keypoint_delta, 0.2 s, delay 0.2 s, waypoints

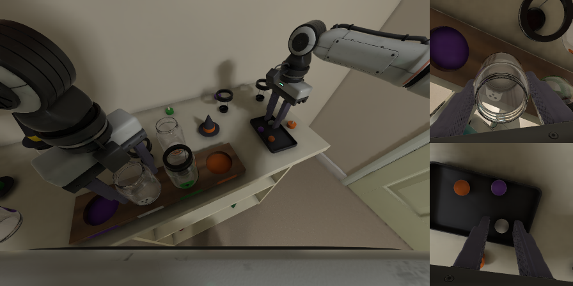R 214 372 395, 0 100 0, -41 0 91, 37. L -180 320 133, -1 100 0, 55 0 83, 75. Base. Head 0 52. Camera 1308, 0 79 61, 100 0 0

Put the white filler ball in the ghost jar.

R501502499491500518505500486 L500502500506500509494500491 B500500500 E499499
